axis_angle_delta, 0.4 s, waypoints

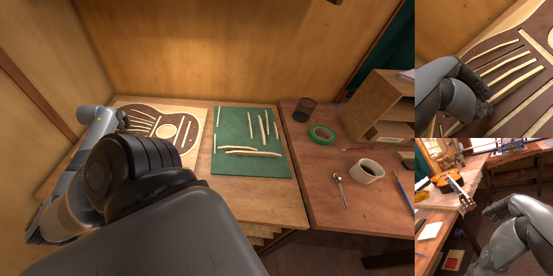R 417 -425 1244, 47 60 -65, 77 -64 -3, 96, tips 17 -13 122, 29 106 123, 6 107 125, -18 107 121. L 2 754 905, 0 8 -100, -49 -87 -7, 2, tips 16 -38 124, 24 -57 125, 6 -57 125, -13 -42 57. Base. Head 62 48. Camera 86 70 1477, 31 59 -75, 89 -46 0

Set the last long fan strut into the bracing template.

right position: 0.0 0.0 0.0
left position: -0.1 -0.2 0.4; rotation: -0.17 0.56 -0.81 1.2; gripper: 0.0; thumb: 0.2 -1.3 -0.5; index: -0.1 0.7 -0.3; middle: 0.0 0.6 -0.3; ring: 0.0 0.1 0.1
base: 0.0 0.0 0.0
